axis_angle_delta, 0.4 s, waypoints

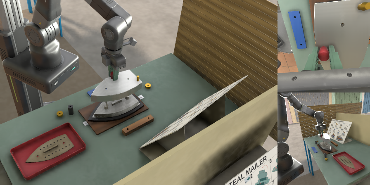R 495 -65 168, 0 0 -100, 91 -41 0, 21. Base. Camera 1009 -903 1036, -30 65 -70, 87 48 7

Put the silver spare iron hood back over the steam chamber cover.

position: 0.1 0.0 -0.7; rotation: -0.67 -0.73 -0.09 0.1; gripper: 0.0
